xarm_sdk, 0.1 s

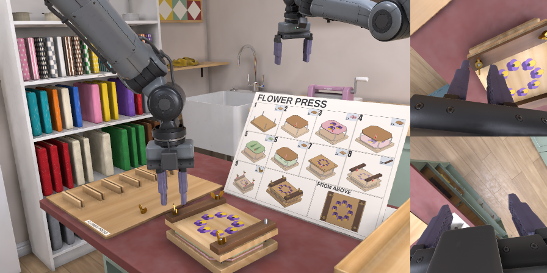R 662 -126 1200, 16 -3 -99, -2 -100 3, 94. L 222 377 958, 0 0 -100, -24 -97 0, 30. Base. Camera -509 491 1286, 94 -24 -26, -26 -96 -4
right.set_servo_cartesian([662.2, -126.0, 1199.5, 178.3, -9.3, -0.9])
right.set_gripper_position(850)
left.set_servo_cartesian([222.1, 377.2, 958.0, 180.0, -0.2, -14.2])
left.set_gripper_position(275)
base.move(0.0, 0.0, 0.0)

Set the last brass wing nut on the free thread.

right.set_servo_cartesian([662.3, -125.9, 1199.6, 178.3, -9.3, -0.9])
left.set_servo_cartesian([237.9, 383.3, 974.0, 180.0, -0.2, -7.7])
left.set_gripper_position(221)
base.move(-0.1, -0.1, 0.0)
